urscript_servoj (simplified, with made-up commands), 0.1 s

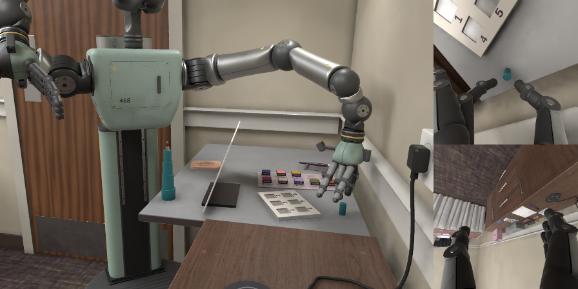R joints 154 64 -125 121 -74 2 54, 560 -341 333, 64 -1 -77, 0 100 -1, 126, tips 0 -75 145, 23 74 147, 0 74 147, -23 74 147. L joints 109 38 -135 57 -68 33 40, 644 440 67, 1 -6 -100, -35 93 -7, 30, tips 0 25 145, 23 -101 131, 0 -23 146, -23 -102 130. Torso joints 626. Base. Camera 1338 -284 440, -88 41 -25, 42 91 1
right: servoj([2.6909, 1.1108, -2.1792, 2.1117, -1.2919, 0.0397, 0.9476])
right: rq_move(0)
right: set_thumb([0.000, -0.075, 0.145])
right: set_index([0.023, 0.074, 0.147])
right: set_middle([0.000, 0.074, 0.147])
right: set_ring([-0.023, 0.074, 0.147])
left: servoj([1.9098, 0.6633, -2.3511, 1.0004, -1.1811, 0.5798, 0.7056])
left: rq_move(195)
left: set_thumb([0.000, 0.025, 0.145])
left: set_index([0.023, -0.101, 0.131])
left: set_middle([0.000, -0.023, 0.146])
left: set_ring([-0.023, -0.102, 0.130])
set_torso([0.626])
set_base([0.000, 0.000, 0.0000])

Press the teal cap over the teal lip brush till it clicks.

right: servoj([2.6910, 1.1110, -2.1790, 2.1109, -1.2917, 0.0403, 0.9472])
left: servoj([1.8442, 0.6807, -2.2706, 0.9766, -1.2016, 0.5213, 0.6763])
left: set_thumb([0.000, 0.024, 0.145])
left: set_index([0.023, -0.103, 0.129])
left: set_middle([0.000, -0.022, 0.146])
left: set_ring([-0.023, -0.103, 0.129])
set_base([0.000, 0.000, 0.0001])
